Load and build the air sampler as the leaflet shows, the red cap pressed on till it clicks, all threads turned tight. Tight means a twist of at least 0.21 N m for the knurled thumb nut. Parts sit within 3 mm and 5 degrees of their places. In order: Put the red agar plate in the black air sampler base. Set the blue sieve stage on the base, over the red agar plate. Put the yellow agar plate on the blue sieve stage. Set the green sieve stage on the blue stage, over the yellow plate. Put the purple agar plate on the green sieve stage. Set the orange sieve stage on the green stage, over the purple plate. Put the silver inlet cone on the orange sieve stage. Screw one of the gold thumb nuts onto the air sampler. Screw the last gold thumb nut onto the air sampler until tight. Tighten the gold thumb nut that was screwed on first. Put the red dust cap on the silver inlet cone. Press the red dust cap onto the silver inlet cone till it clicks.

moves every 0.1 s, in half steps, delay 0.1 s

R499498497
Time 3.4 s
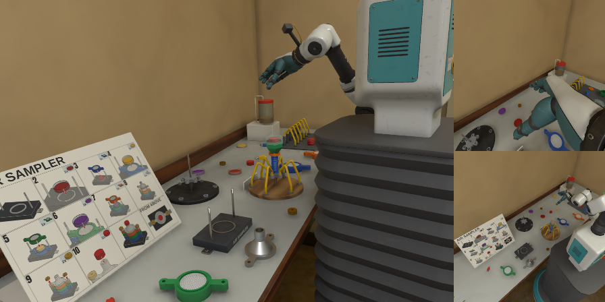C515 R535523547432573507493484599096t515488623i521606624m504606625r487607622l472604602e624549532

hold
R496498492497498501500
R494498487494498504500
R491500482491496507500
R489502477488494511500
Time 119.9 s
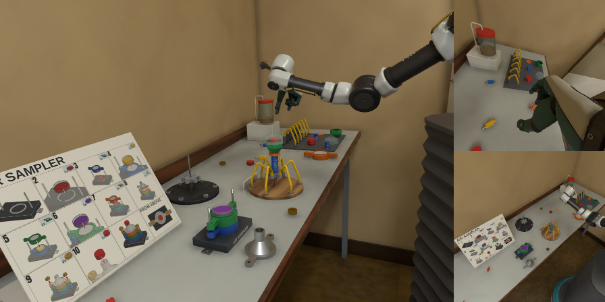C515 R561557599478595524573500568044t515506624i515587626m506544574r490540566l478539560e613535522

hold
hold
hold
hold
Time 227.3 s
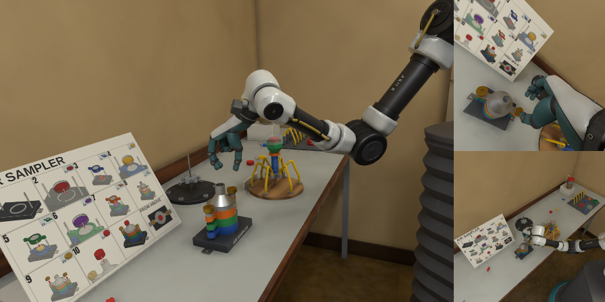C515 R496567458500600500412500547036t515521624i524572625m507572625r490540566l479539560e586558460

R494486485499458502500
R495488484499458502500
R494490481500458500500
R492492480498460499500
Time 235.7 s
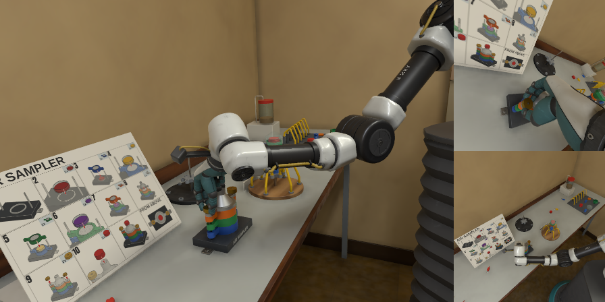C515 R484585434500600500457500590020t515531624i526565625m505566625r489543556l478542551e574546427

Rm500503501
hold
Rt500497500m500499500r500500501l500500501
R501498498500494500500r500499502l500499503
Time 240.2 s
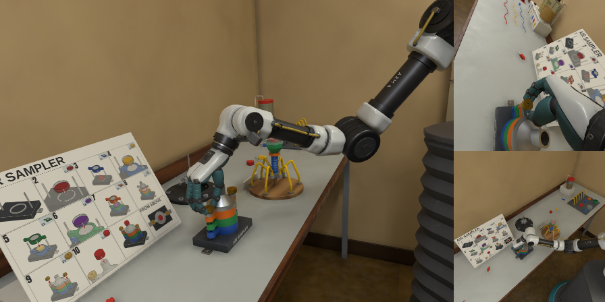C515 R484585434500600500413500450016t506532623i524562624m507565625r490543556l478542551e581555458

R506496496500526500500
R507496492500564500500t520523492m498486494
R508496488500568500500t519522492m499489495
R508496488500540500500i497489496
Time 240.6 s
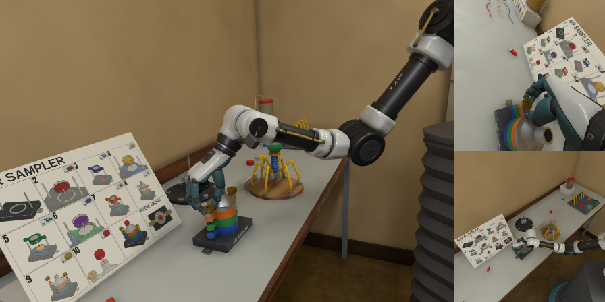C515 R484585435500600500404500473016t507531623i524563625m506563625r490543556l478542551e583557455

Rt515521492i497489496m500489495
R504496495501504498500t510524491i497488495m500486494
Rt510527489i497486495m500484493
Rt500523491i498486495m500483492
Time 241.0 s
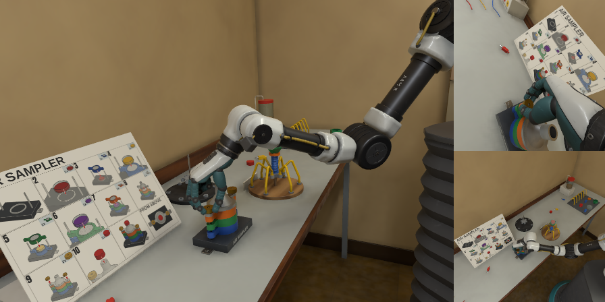C515 R484585434500600500401500483012t525536623i523562624m505564625r490543556l478542551e584558450

R506496500500508500500t497522491i498486495m500482492
R506496506500542500500t496522491
R506496513500568500500t495521491
R506496515502556501500t495521491i498487495
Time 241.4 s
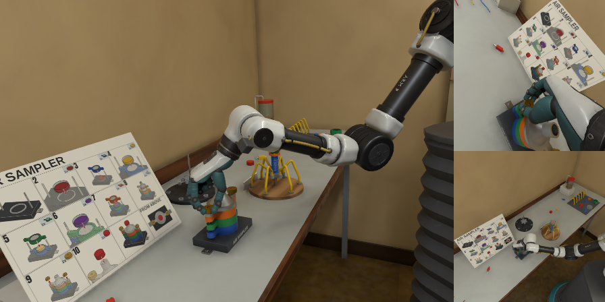C515 R484585433500600499400500500012t524536623i523561624m504565625r490543556l478542551e585558448

Rt494520490i498490496m501485493
R509496518503508499500t493516493i499491497m501484494
Rt493515494
Rt496513495i498492497m500484494
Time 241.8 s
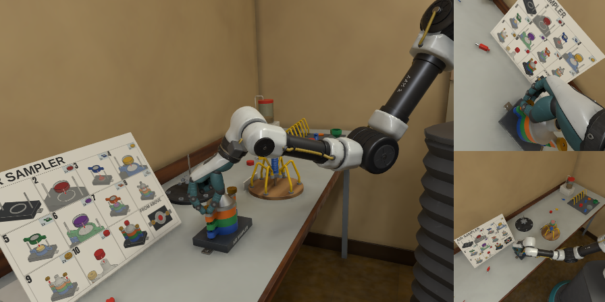C515 R484585433499600499401499517005t526542621i524559624m505565626r490543556l478542551e585559444

Rt495510496i498494498m500486495r499500501l500500501
Rt493498500i499501499m500494497r499500503l501498502
Rt491485503i500508501m501502499r500498508l501497505
Rt491482503i500509500m500504499r500498505l501498505
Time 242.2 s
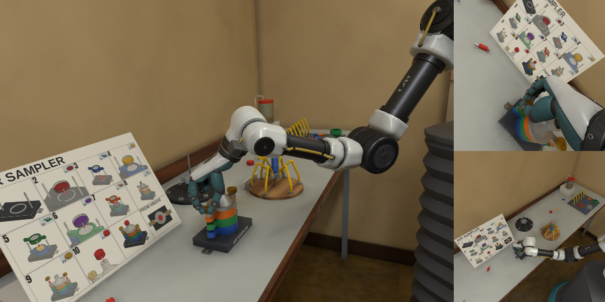C515 R484585433499600499402499518009t527540621i524562625m506566626r490543558l478541552e585558444

Rt486482503i500508501m500505500r500499503
Rt488489500i499505500r500500502l500500502
Rt496497500m500501500l500500502
Rt500502500i499500500r500500502
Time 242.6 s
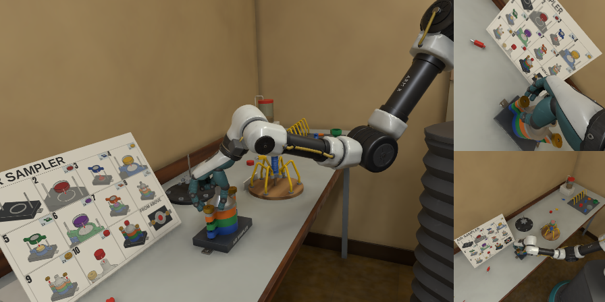C515 R485585437499600500402500519035t513521624i524571625m506570625r490541563l478539557e585558445

R501498492501474498500i500498500r500500502l501500502
R501498490501434498500
R502496494500406500500r500499501
R501494498499398502500r500499501l500500501
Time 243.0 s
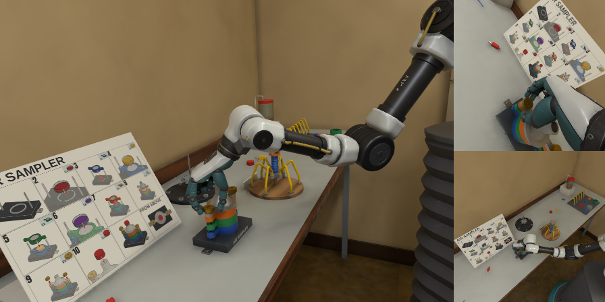C515 R484585434501600500400501491031t515523624i523570625m506570625r490541565l479539559e584558448

R502494501499398502500
R501494498497400501500
R501496498498404499500
R503496499498408499500
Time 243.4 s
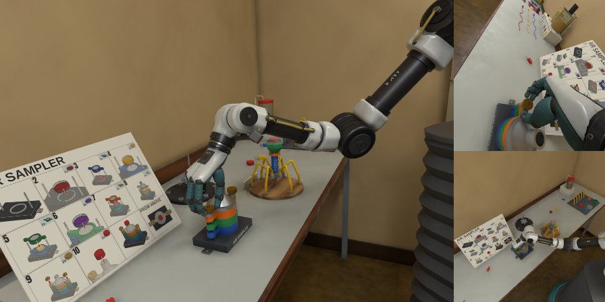C515 R484585434500600500429500430031t515524624i524570625m506570625r490540566l479539560e579553460

R503496499500410500500
R503496499500416500500
R503496499498432499500t500505500i500495500m500491500
R503496499497462501500
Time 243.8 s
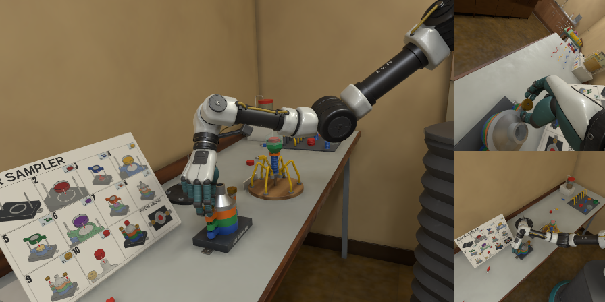C515 R484585434500600501480501402031t515524624i524570625m506570625r490540566l479539560e566541459

Ri500495500m500495500
R504496499t499500500i500495500
Rt500505499i500499500m500497499
Rt501517496i499493498m500491497r500500498l500501498
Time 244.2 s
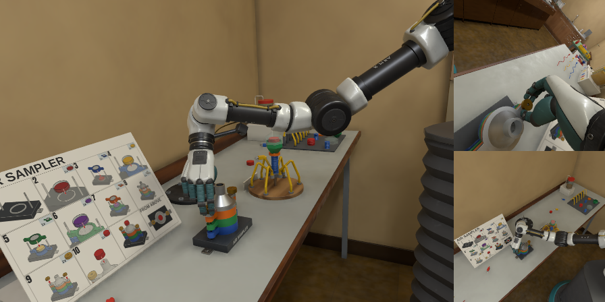C515 R484585434500600500491500400023t515526625i524564626m506564626r490540566l479539560e562536457

Rt503528490i498488496m499485494r500500497l501500497
Rt503532487i498486494m499484492
R503496499500514500500t502530488i498486495m499483493r500500497l501501497
R503496499500544500500t501522493i499490497m500487495r500500497l501501497
R504496499500568500500t501523492m500486495
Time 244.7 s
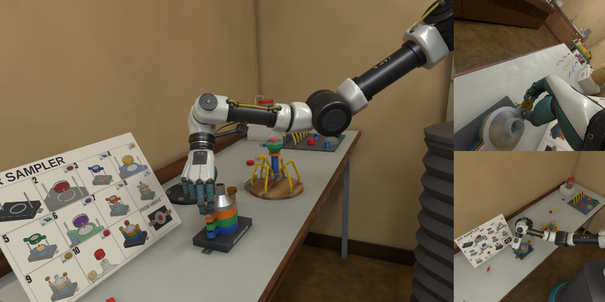C515 R484585434500600500487500401018t516530624i524562625m506563625r490540563l479539557e563537457

R504496499500582500500t503526490i498489496m500484493r500500497l500500498
R503496499500578500500t507526490l500500498
R501496498500550500500t510525491i498492497m498484493r500501497l500500498
R500496500t512523492i498494498l500501498
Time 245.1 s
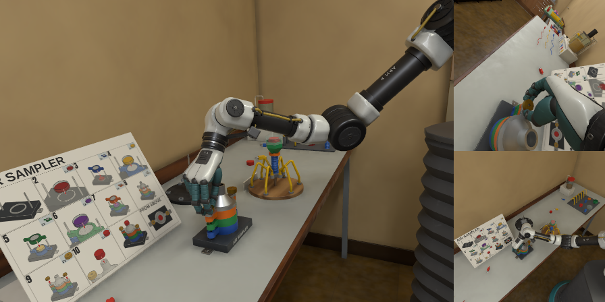C515 R485585434500600500442500418017t509530624i524559624m508565626r490540559l479540554e574549462

Rt514522493i498496499r500501498
R499496502502502501500t514521493m498481492r500501498l500501499
Rt514521493m499482492l500501499
Ri498494498m500483493r499501499
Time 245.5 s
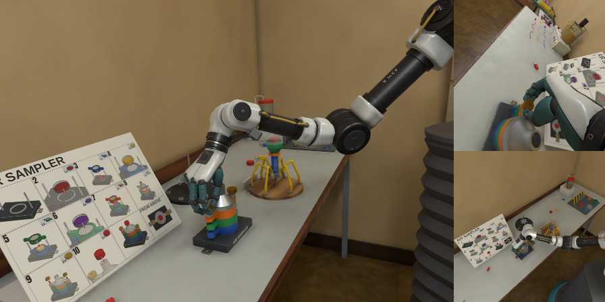C515 R485585434500600499436500424017t510530624i524560625m506565626r490541557l478541552e576551461

Rt513521493r499502499
R499496502500530500500
R499496502500566500500
R502496501502566501500
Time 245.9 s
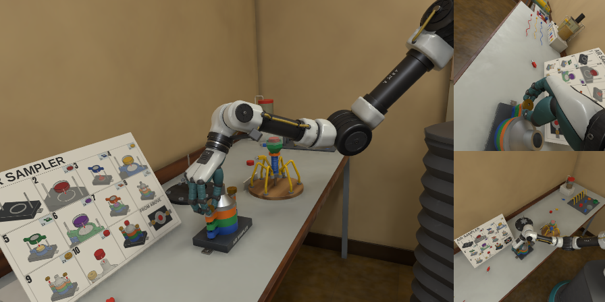C515 R484585434500600499427500432018t512530624i524561625m506565626r490543556l478542551e577551461

R501496503502538501500t514521493
Rt504518494i498493498m499482492
Rt494515494i499494497m499486494
Rt490510496
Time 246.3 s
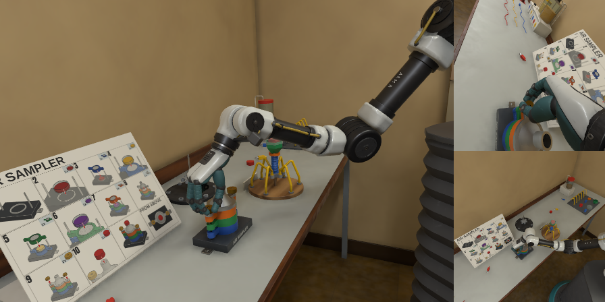C515 R484585433500600499413500450006t527540621i523558624m507563626r490543556l478542551e581555458

Rt495506498i499497499m499491497
Rt500501499i500499500m500497499
Rt501498500i500501501m501501500
Rt501496500i500503500m501503499
